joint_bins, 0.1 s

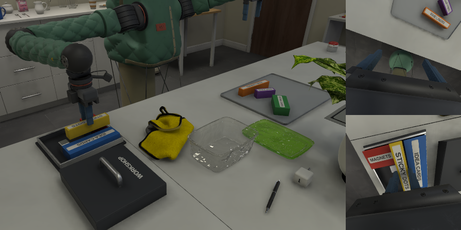R joints 116 94 -110 94 88 -96 -84, 578 -819 94, 0 0 -100, 100 -8 0, 26. L joints 114 41 -89 114 -67 97 -105, 634 97 306, 0 0 -100, 0 -100 0, 110. Torso joints 466. Base. Camera 1334 -1222 573, -59 64 -50, 73 68 0

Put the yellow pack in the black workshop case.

127 128 127 128 128 130 128 0 128 128 128 128 128 128 128 255 128 128 128 128
